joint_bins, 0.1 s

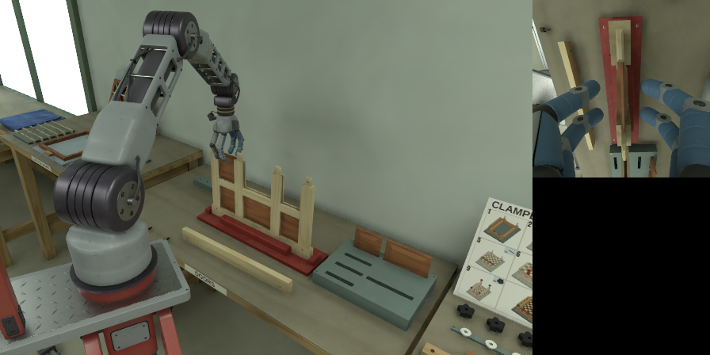R joints 43 48 79 -1 54 25, 645 -452 298, -1 0 -100, 39 -92 0, 45, tips 19 -31 147, 18 31 146, -18 31 147, -18 -30 147. Torso joints 587. Base. Camera -582 21 872, 79 -41 -45, -45 -89 1

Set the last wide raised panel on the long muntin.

132 123 128 128 132 124 93 128 128 128 128 128 128 128 128 128 128 128 128 128 128 128 128
